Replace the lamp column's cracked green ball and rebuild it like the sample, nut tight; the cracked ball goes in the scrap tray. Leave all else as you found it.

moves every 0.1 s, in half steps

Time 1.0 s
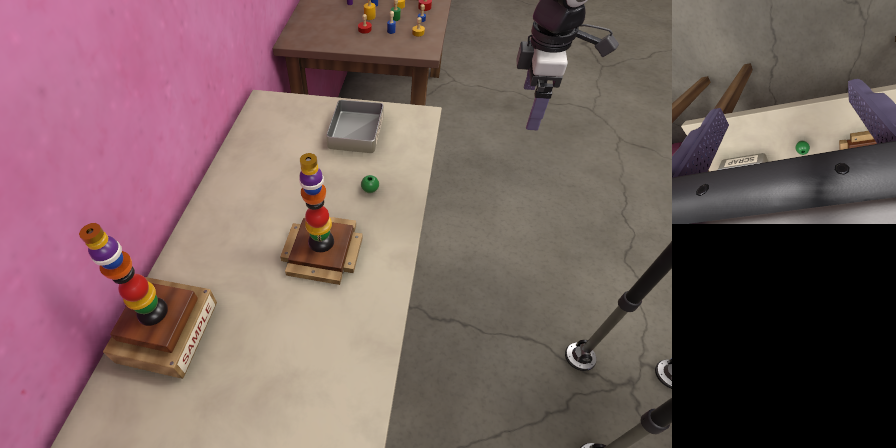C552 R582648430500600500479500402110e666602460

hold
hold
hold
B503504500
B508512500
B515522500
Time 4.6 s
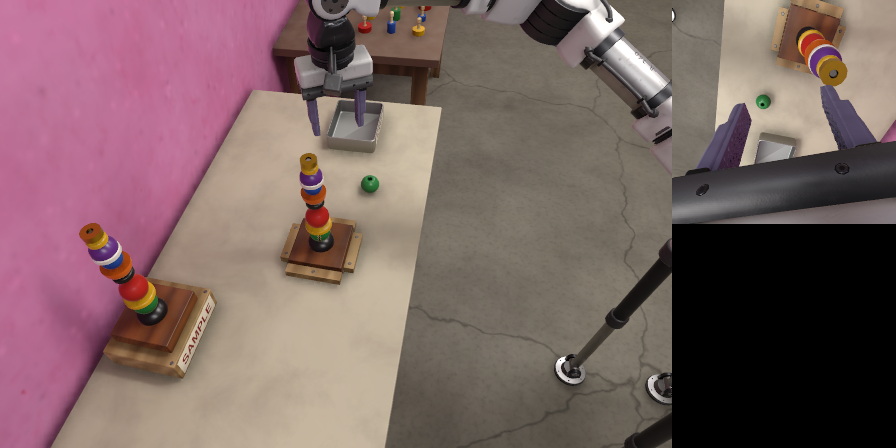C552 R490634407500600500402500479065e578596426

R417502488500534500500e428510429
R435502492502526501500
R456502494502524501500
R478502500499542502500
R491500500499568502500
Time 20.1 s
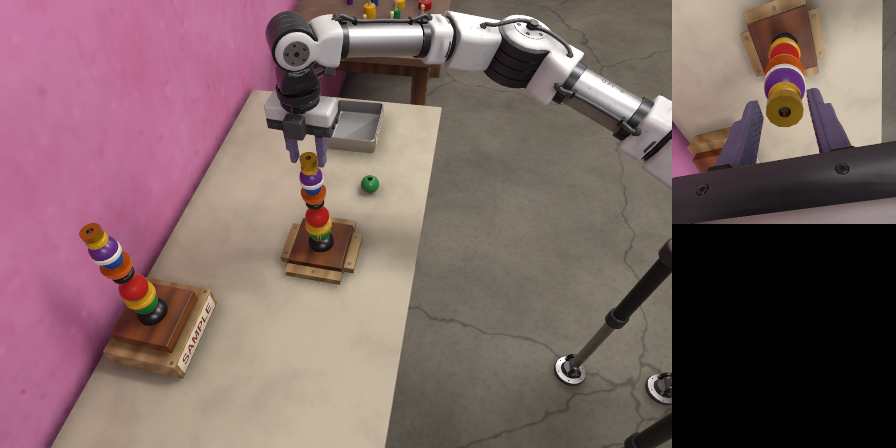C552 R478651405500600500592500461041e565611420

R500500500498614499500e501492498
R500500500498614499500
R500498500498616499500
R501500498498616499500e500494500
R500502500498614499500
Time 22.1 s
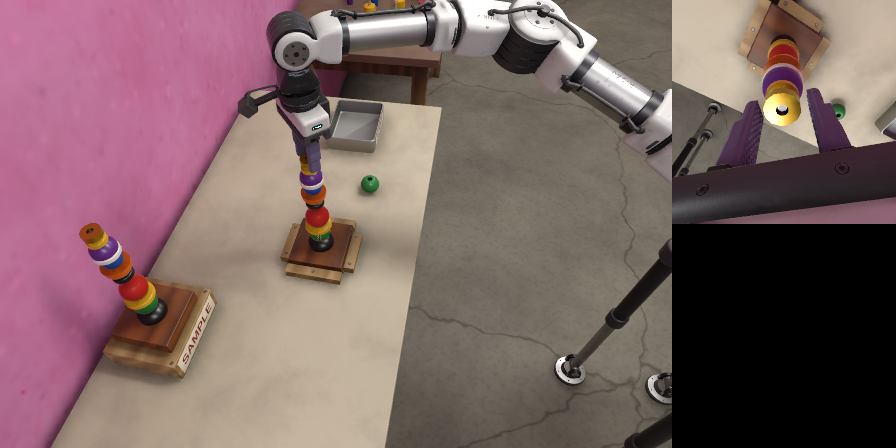C552 R478651405500600500452500588041e567603419

R501500498500500500460
hold
R500500500
hold
hold
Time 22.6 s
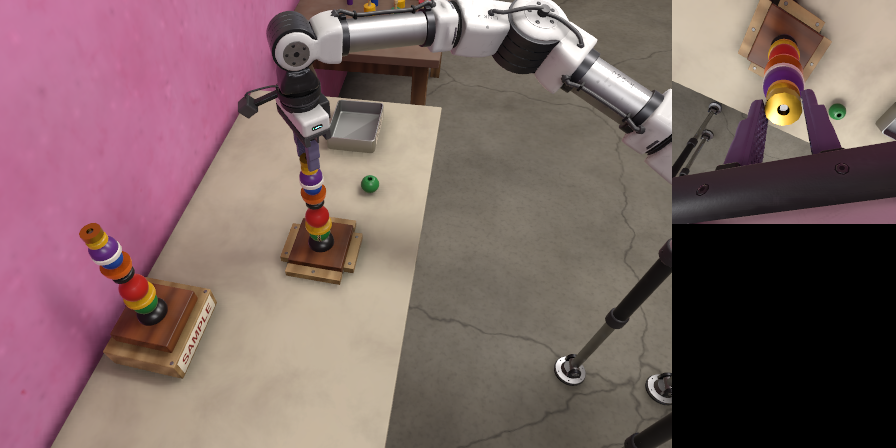C552 R478651405500600500452500588031e567603419

hold
hold
hold
R499500502500454500500e498500499
R499500502500408500500
R499500502500386500500e497508501
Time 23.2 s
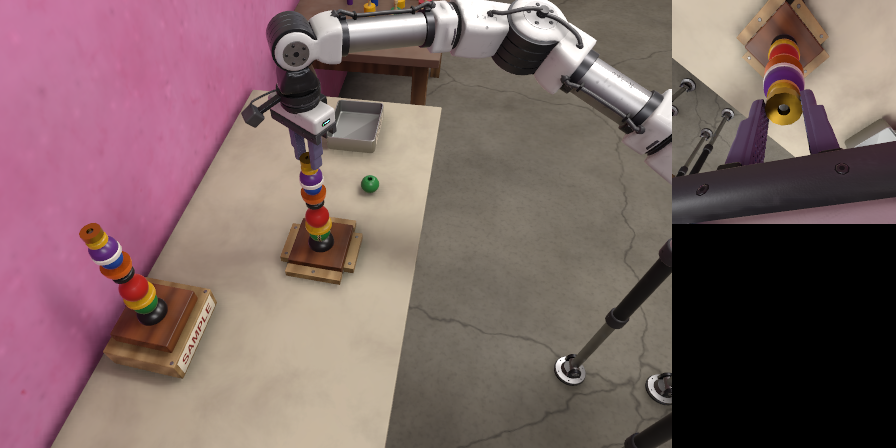C552 R478651405500600500421500561030e567604419

R499500502502386501500
R499500502502386501500
R499500502502384501500e501510503
R499500502501384503500
R499500502501386503500e500506504
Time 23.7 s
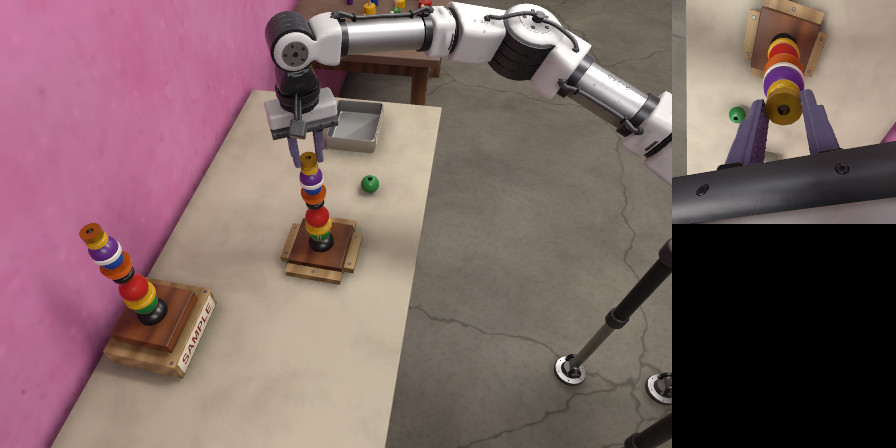C552 R478651405500600500407500464030e566606419

R499500502499386502500
R499500502499384502500e501506503
R500500500501384503500
R500500500501384503500
R501500503500386500500e499508502
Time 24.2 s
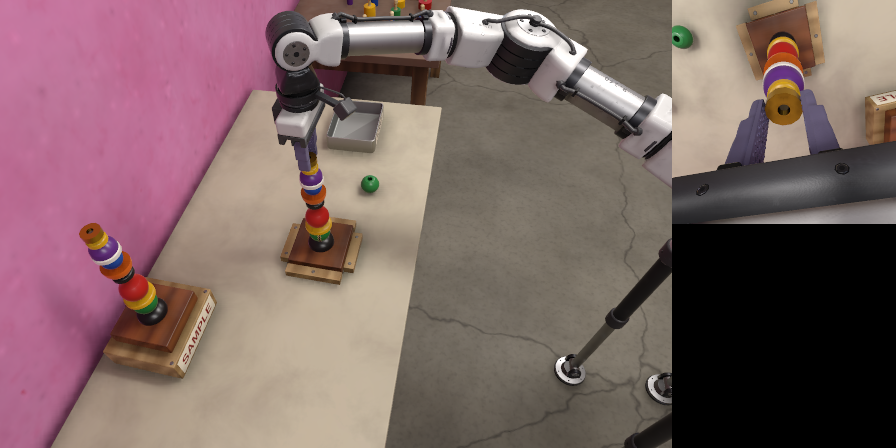C552 R478651405500600500483500401030e566609420

R501500503500386500500
R501500503502384501500e499504502
R501500503502384501500
R501500503502386501500e497506501
R499500502502386501500
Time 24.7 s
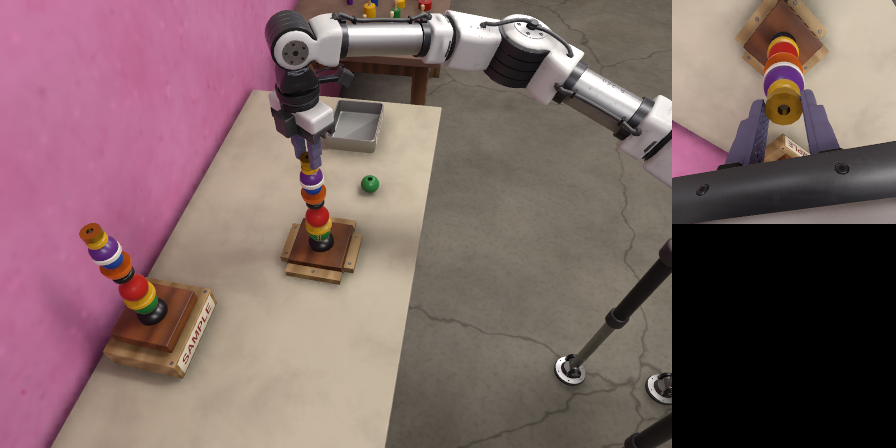C552 R478651405501600499575499434030e565611420

R499500502501384503500e502500501
R499500502501384503500
R501500503501386503500
R499500502503386504500e500506504
R499500502503384504500
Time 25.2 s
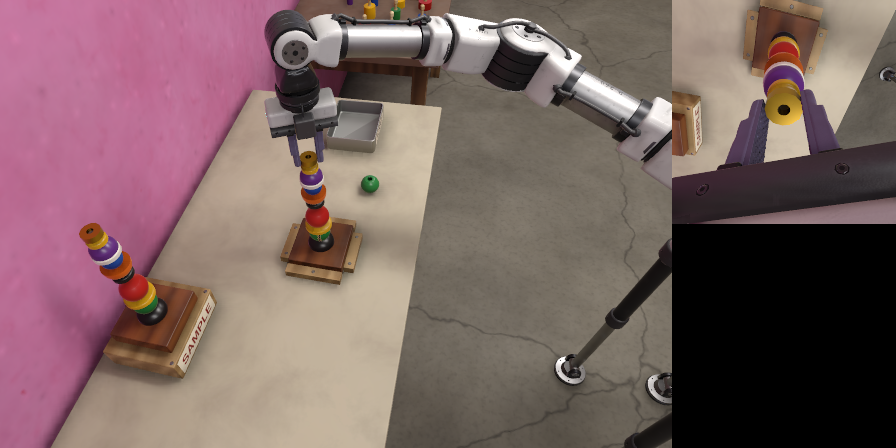C552 R478651405501600500595499530030e565612420

R499500502501384503500e501502503
R499500502501384503500
R499500502501386503500e501500503
R499500502499386502500
R499500502499392502511
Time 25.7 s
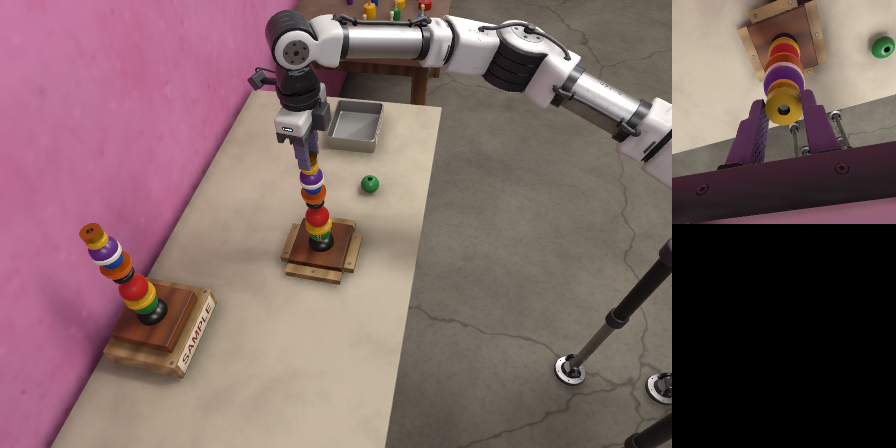C552 R478651405500600500524500597030e565613420

R499502502499430502500e501502503
R498502499500472500500
hold
hold
R500500500
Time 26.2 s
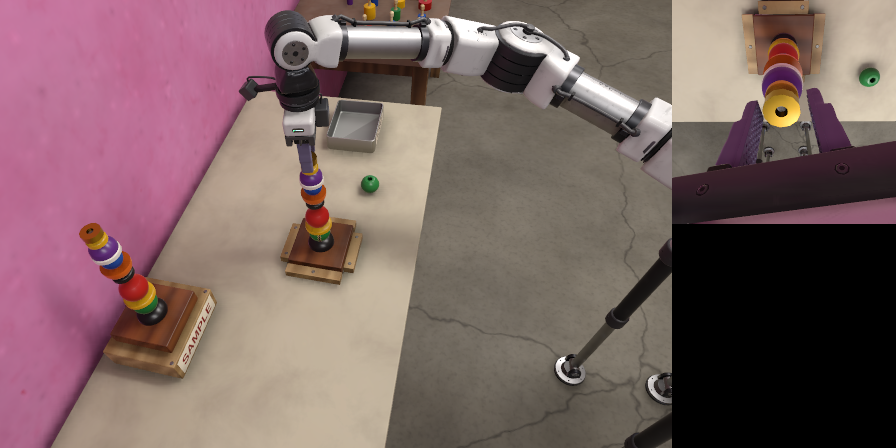C552 R478651405501600500502500600041e564613420

hold
hold
hold
R500500500500546500500
R500500500500592500500e504496502
R500500500500614500500
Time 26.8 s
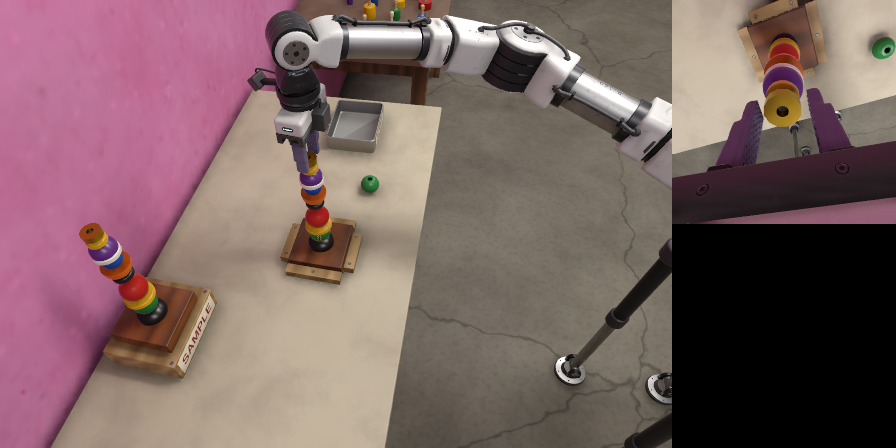C552 R478651405500600500542500591041e565613420

R500498500500614500500
R500500500498614499500e503494499
R500500500498614499500
R500500500498616499500
R500500500498616499500e500494500
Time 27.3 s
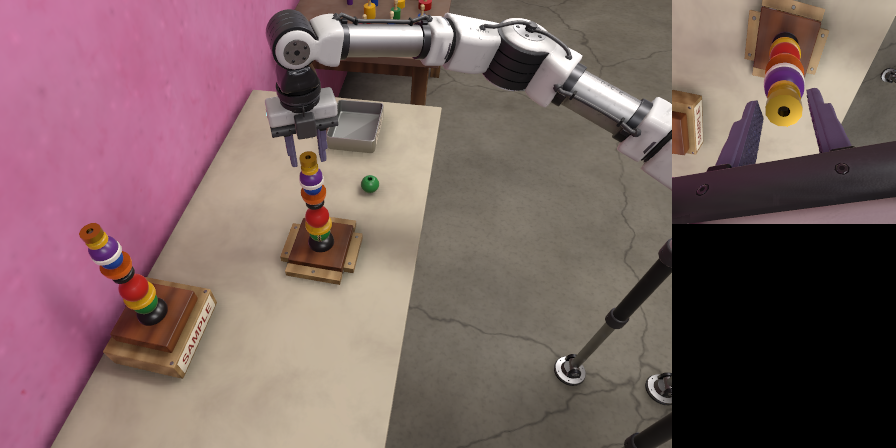C552 R478651405500600500599500511041e565612420

R500502500499614497500
R500500500501614498500e499492497
R500500500500616500500
R500498500500616500500e504490500
R500500500498614499500
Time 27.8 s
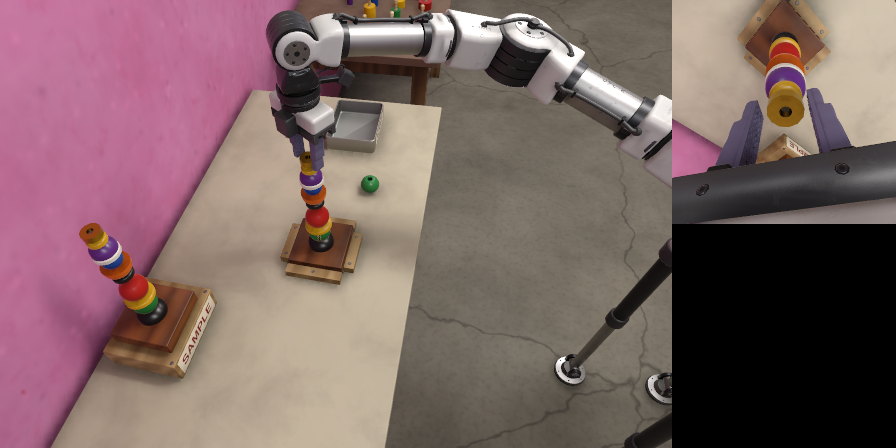C552 R478651405500600500560500420041e565611420

R500500500498614499500e501490498
R500502500498616499500
R500500500498616499500
R500500500498614499500e501490498
R500500500498614499500
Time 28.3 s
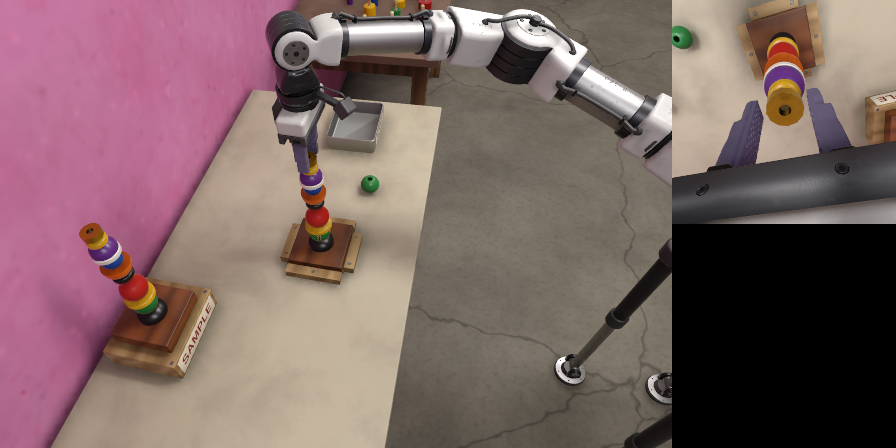C552 R478651405500600500463500407041e566609420

R500498500500616500500
R500500500499616497500e500492496
R500500500499614497500
R500500500500614500500e505486498
R500500500500616500500
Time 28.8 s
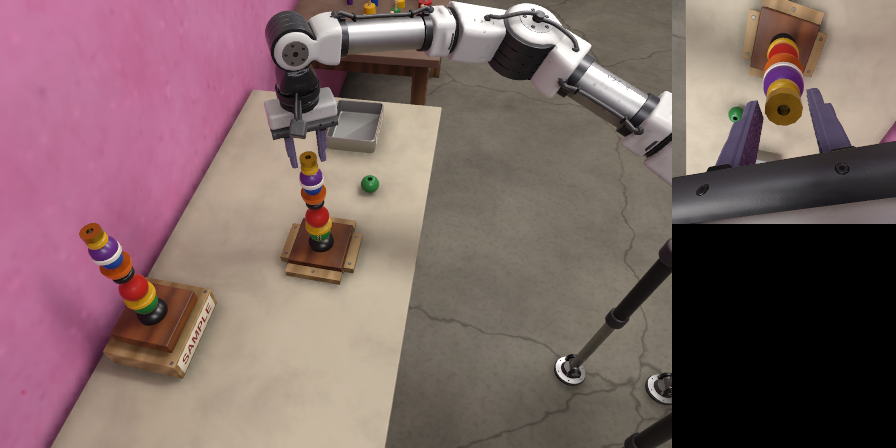C552 R478651405500600500401500483041e566606419

R500500500498616499500
R500500500498614499500e504488497
R500500500500614500500
R500498500500616500500
R500500500498608499500e502490496
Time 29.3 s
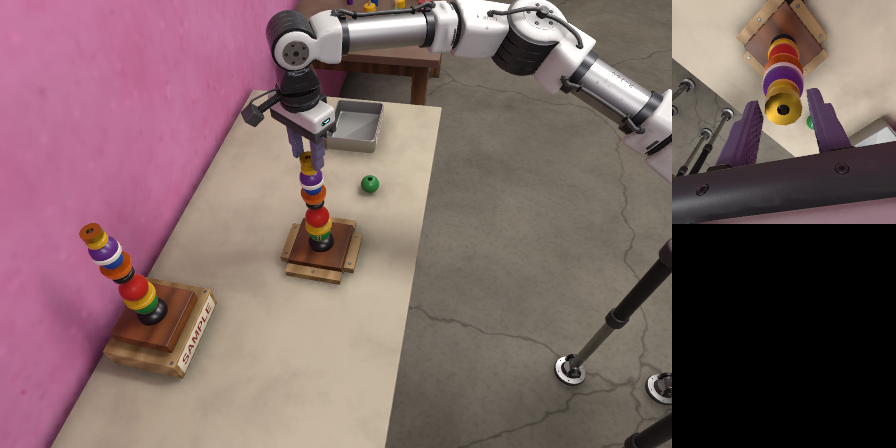C552 R478651405500600500435500576041e567604419

R500502500498570499500
hold
hold
R500500500500500500460
hold
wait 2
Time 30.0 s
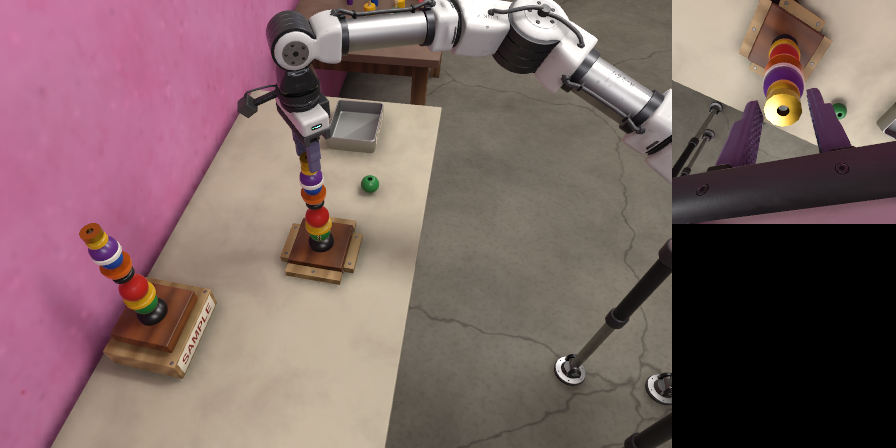C552 R478651405500600500452500588040e567603418

hold
hold
hold
hold
R499498502502454501500
R499498502502408501500
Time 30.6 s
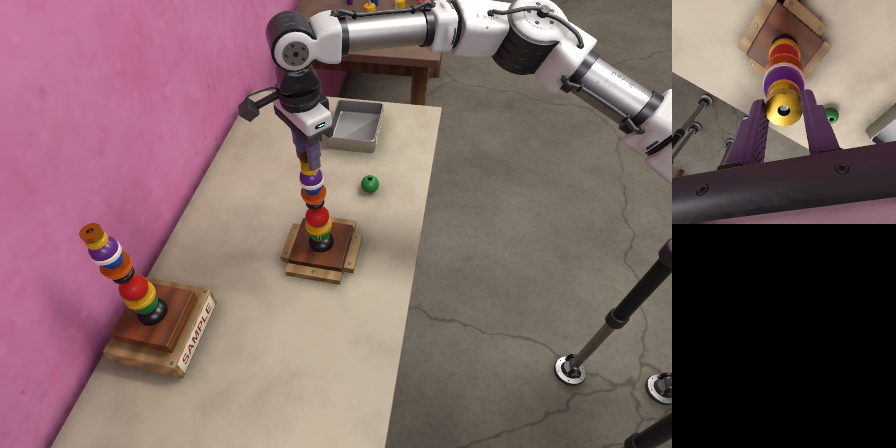C552 R478651405500600500435500576030e567603418

R499498502502386501500e499506502
R499498502501386503500
R499498502501386503500
R499498502501386503500e500508504
R499498502501384503500
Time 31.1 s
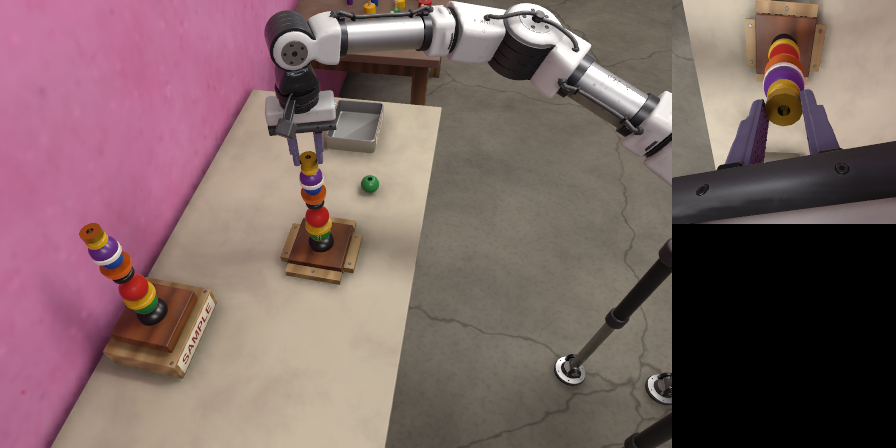C552 R478651405501600500401501484030e566606419

R499498502501384503500
R499498502501384503500e501504503
R500498500501386503500
R500498500501386503500
R500498500499384502500e501506503
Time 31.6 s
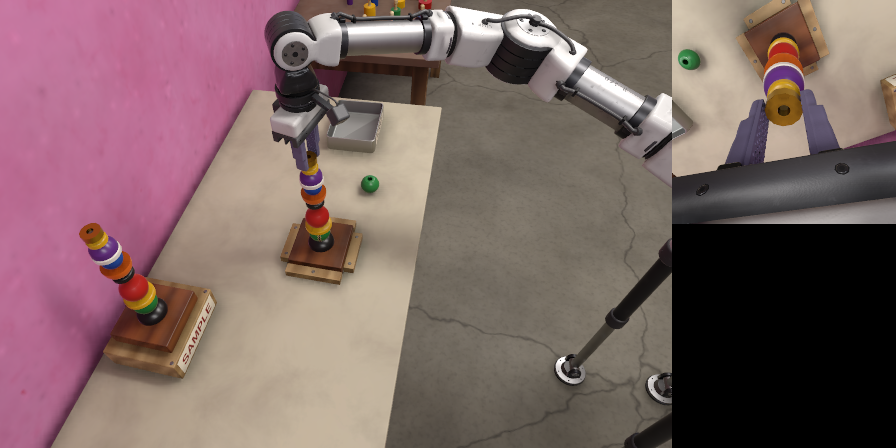C552 R478651405501600500463500407030e565608419

R501498503499384502500
R501498503499386502500
R500500500501386503500e498506504
R500500500501384503500
R499498502502384501500e500504500
